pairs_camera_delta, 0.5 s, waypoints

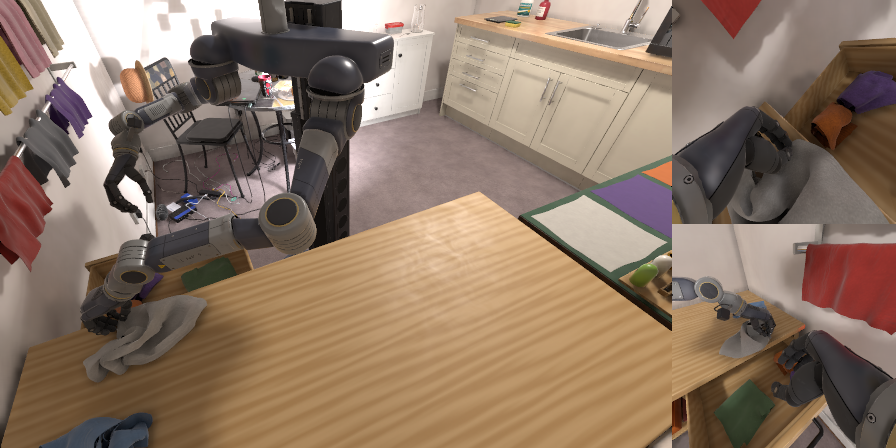R -529 -57 848, 55 81 22, -50 53 -69, 30, tips 14 25 124, 21 69 126, 4 69 125, -12 70 121, -28 71 109. L -506 219 735, -6 75 66, 99 -1 10, 0, tips 15 -42 122, 20 -55 124, 4 -58 124, -13 -54 122, -28 -55 110. Base. Camera 1449, -3 -74 -67

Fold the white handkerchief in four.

R: position x=+0 y=+0 z=+0 grip=+1 thumb thumb_x=+0 thumb_y=+0 thumb_z=+0 index index_x=+0 index_y=+0 index_z=+0 middle middle_x=+0 middle_y=+0 middle_z=+0 ring ring_x=+0 ring_y=+0 ring_z=+0 little little_x=+0 little_y=+0 little_z=+0 | L: position x=+10 y=-16 z=-17 rotation rx=+0.0 ry=+0.1 rz=+0.0 grip=+1 thumb thumb_x=+1 thumb_y=-4 thumb_z=-1 index index_x=+0 index_y=+4 index_z=-1 middle middle_x=+0 middle_y=+1 middle_z=-1 ring ring_x=+0 ring_y=+1 ring_z=+0 little little_x=+0 little_y=+1 little_z=+0 | base forward=+0 left=+0 turn_left=+0.0
